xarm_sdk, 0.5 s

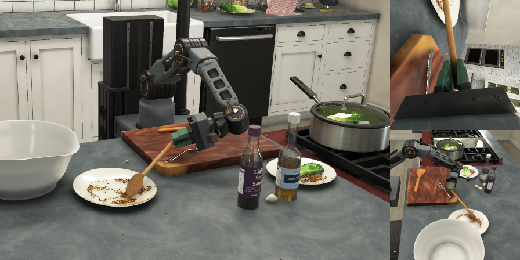R 568 -194 1015, -33 -88 -34, -4 -34 94, 11. Camera 2032 -1020 1638, -81 49 -33, 50 86 5
arm.set_servo_cartesian([567.6, -193.7, 1014.9, 109.7, 4.8, -19.1])
arm.set_gripper_position(103)

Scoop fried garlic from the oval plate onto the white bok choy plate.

arm.set_servo_cartesian([508.8, -219.0, 1040.2, 109.3, 4.3, -7.1])
arm.set_gripper_position(0)
